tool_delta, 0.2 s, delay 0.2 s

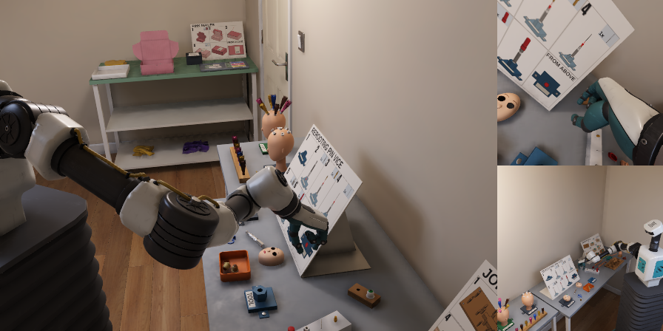R 118 657 922, 0 100 0, 95 0 32, 12, tips 15 27 124, 15 66 125, 6 43 73, -10 41 65, -21 39 59. Base. Camera 778, -2 42 91, 100 4 0

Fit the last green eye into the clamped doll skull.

R434573500499500500501t500500500i500499500m500501501r500500500l500500500 B500500500
